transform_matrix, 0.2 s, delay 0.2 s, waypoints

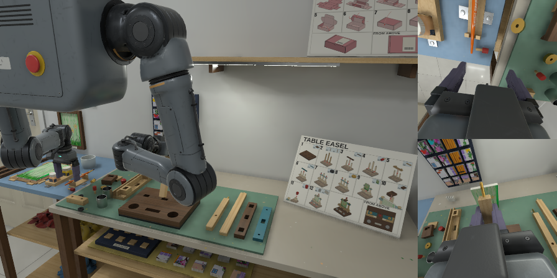R 437 -51 238, 91 0 -41, 0 -100 0, 23. L 386 449 68, 0 0 -100, 0 -100 0, 94. Base. Camera -499 -561 605, 90 33 -29, 34 -94 0
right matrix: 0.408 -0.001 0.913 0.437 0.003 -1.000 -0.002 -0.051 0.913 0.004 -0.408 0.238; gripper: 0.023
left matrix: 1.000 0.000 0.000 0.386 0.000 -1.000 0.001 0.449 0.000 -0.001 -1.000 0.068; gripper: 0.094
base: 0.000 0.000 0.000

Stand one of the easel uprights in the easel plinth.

right matrix: 0.254 -0.001 0.967 0.422 0.002 -1.000 -0.002 -0.015 0.967 0.002 -0.254 0.240; gripper: 0.000
left matrix: 1.000 0.000 0.000 0.386 0.000 -1.000 0.000 0.449 0.000 0.000 -1.000 0.068
